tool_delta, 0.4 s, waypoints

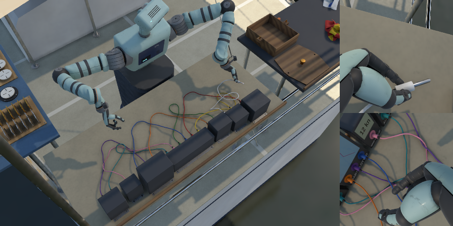R -298 1408 841, 87 50 -4, -43 71 -56, 18, tips 13 18 105, 13 61 105, 5 36 62. L 362 1565 1234, 37 53 -76, -37 -67 -64, 3, tips 14 -28 104, 13 -50 106, 6 -38 55. Base. Camera 1628, -3 84 54, 100 3 0

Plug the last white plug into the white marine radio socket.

R500500500500500500499t500500500i500500500m500500499 L502507524475476509498t501490497i502511496m500500499 B500500500
